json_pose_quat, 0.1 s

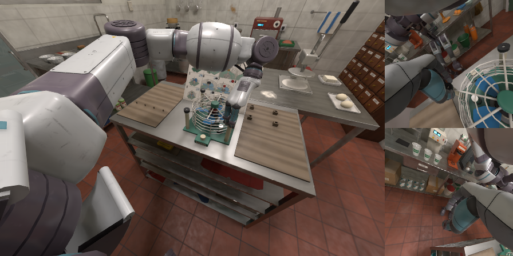R 620 -440 284, 0 0 -100, -100 9 0, 36, tips 21 30 153, 30 86 155, 6 86 155. L 618 229 145, 1 -2 -100, 97 24 0, 22, tips 22 -36 153, 30 -79 155, 5 -79 155. Base. Head 45 45. Camera 215 57 497, 50 50 -70, 71 -71 0
{"right": {"position": [0.620, -0.440, 0.284], "rotation": [0.001, -0.676, 0.737, 0.000], "gripper": 0.036, "thumb": [0.021, 0.030, 0.153], "index": [0.030, 0.086, 0.155], "middle": [0.006, 0.086, 0.155]}, "left": {"position": [0.618, 0.229, 0.145], "rotation": [0.009, 0.617, 0.787, -0.005], "gripper": 0.022, "thumb": [0.022, -0.036, 0.153], "index": [0.030, -0.079, 0.155], "middle": [0.005, -0.079, 0.155]}, "base": [0.000, 0.000, 0.000], "head": [0.783, 0.780]}

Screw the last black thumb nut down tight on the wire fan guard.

{"right": {"position": [0.620, -0.439, 0.284]}, "left": {"position": [0.619, 0.229, 0.146], "rotation": [0.002, 0.672, 0.740, 0.000], "gripper": 0.024, "thumb": [0.022, -0.035, 0.153], "index": [0.030, -0.080, 0.154], "middle": [0.005, -0.080, 0.155]}, "head": [0.781, 0.780]}
